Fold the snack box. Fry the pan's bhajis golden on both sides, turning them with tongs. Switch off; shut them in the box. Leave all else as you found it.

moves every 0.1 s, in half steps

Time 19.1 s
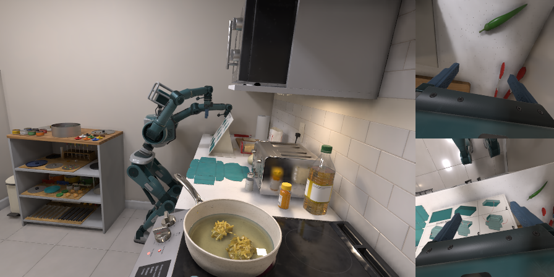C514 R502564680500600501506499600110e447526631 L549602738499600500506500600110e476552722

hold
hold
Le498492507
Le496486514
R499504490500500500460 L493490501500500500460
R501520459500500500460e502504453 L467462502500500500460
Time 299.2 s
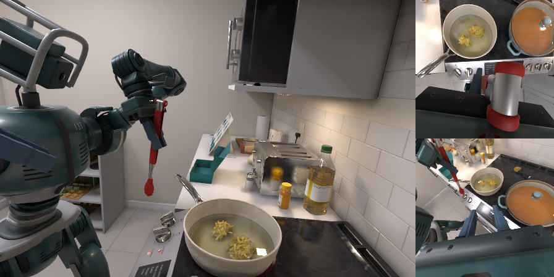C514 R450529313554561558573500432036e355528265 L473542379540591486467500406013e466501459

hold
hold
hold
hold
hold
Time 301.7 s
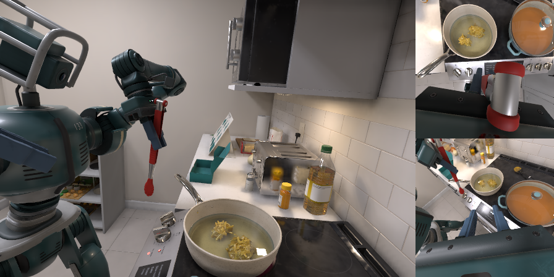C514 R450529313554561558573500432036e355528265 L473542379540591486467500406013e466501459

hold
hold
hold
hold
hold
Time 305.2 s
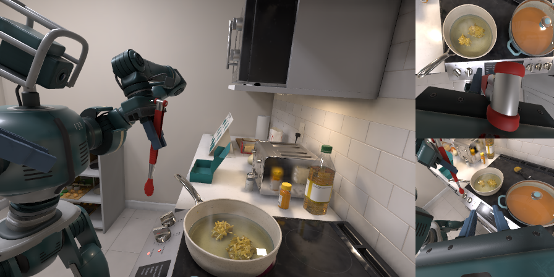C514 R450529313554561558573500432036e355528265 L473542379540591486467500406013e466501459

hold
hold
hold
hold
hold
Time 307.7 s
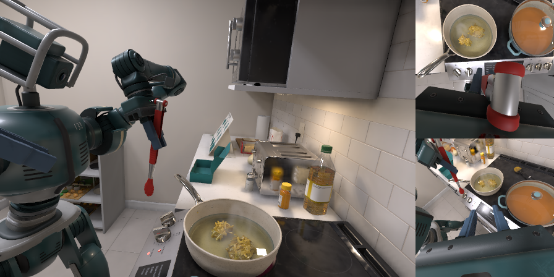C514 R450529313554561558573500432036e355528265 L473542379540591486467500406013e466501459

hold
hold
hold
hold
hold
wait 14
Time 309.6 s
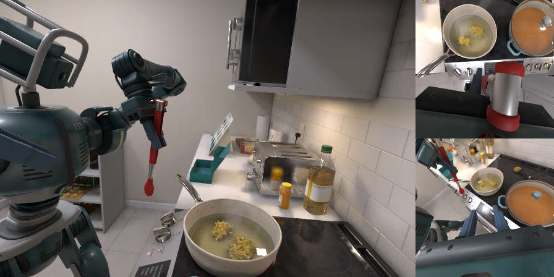C514 R450529313554561558573500432036e355528265 L473542379540591486467500406013e466501459

hold
hold
hold
hold
hold
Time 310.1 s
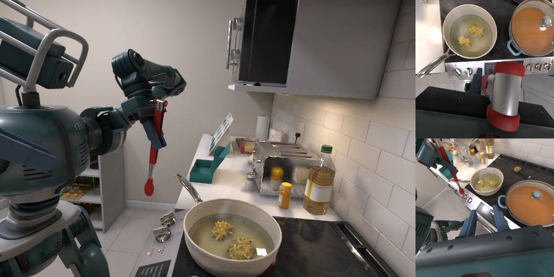C514 R450529313554561558573500432036e355528265 L473542379540591486467500406013e466501459

hold
hold
hold
hold
hold
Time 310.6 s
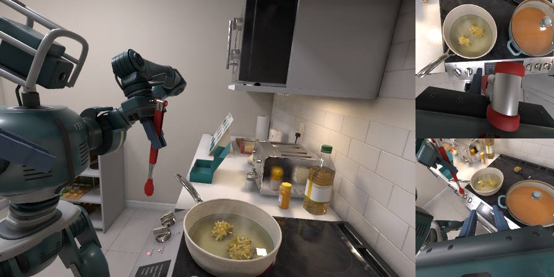C514 R450529313554561558573500432036e355528265 L473542379540591486467500406013e466501459

hold
hold
hold
hold
hold
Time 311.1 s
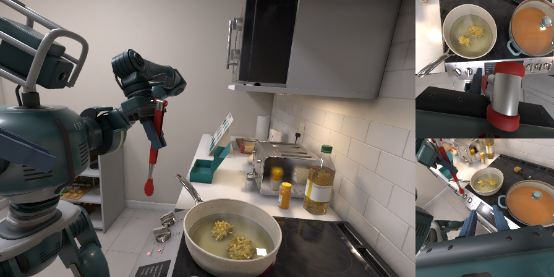C514 R450529313554561558573500432036e355528265 L473542379540591486467500406013e466501459

hold
hold
hold
hold
hold
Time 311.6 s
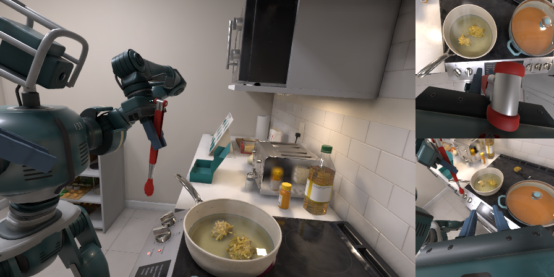C514 R450529313554561558573500432036e355528265 L473542379540591486467500406013e466501459

hold
hold
hold
hold
hold
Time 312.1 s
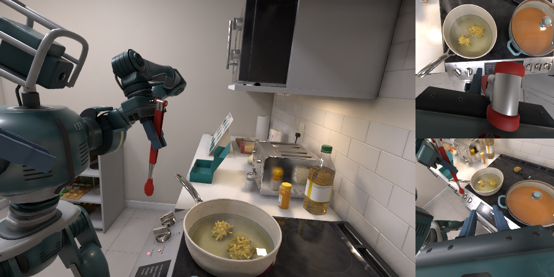C514 R450529313554561558573500432036e355528265 L473542379540591486467500406013e466501459

hold
hold
hold
hold
hold
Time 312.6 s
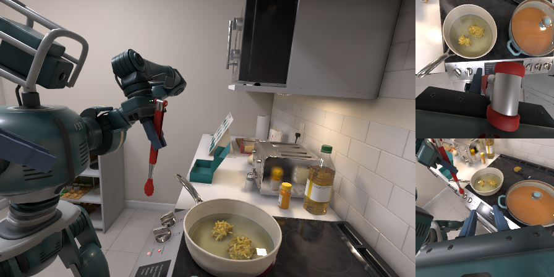C514 R450529313554561558573500432036e355528265 L473542379540591486467500406013e466501459

hold
hold
hold
hold
hold
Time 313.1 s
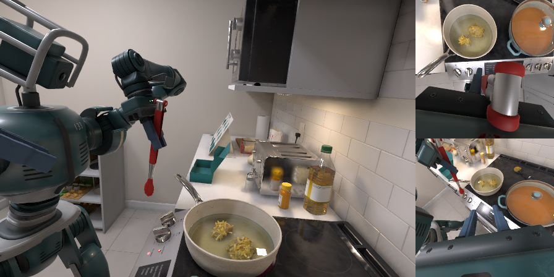C514 R450529313554561558573500432036e355528265 L473542379540591486467500406013e466501459

hold
hold
hold
hold
hold
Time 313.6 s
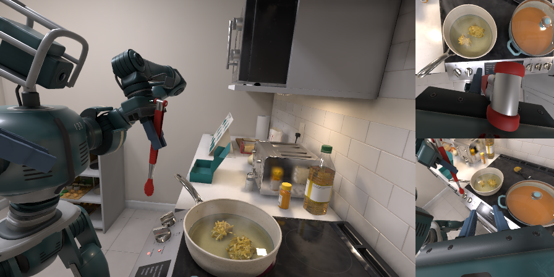C514 R450529313554561558573500432036e355528265 L473542379540591486467500406013e466501459

hold
hold
hold
hold
hold
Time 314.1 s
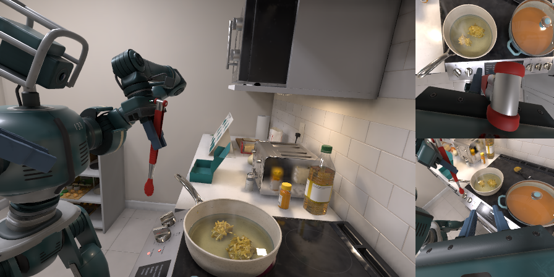C514 R450529313554561558573500432036e355528265 L473542379540591486467500406013e466501459

hold
hold
hold
hold
hold
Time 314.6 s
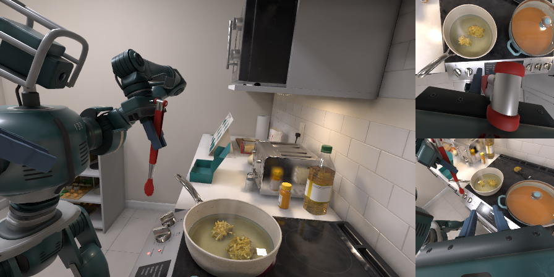C514 R450529313554561558573500432036e355528265 L473542379540591486467500406013e466501459

hold
hold
hold
hold
hold
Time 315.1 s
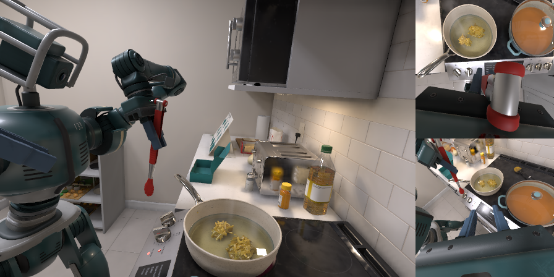C514 R450529313554561558573500432036e355528265 L473542379540591486467500406013e466501459

hold
hold
hold
hold
hold
